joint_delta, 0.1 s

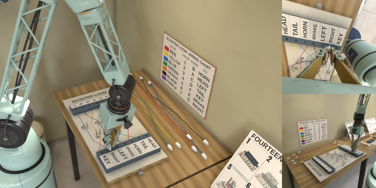R joints 26 18 144 17 29 44, 387 -121 86, -9 20 -98, -99 -8 7, 12. Torso joints 17. Camera 28 -967 1029, 42 69 -59, 87 -49 4

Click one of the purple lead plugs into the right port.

R497492499496508507488
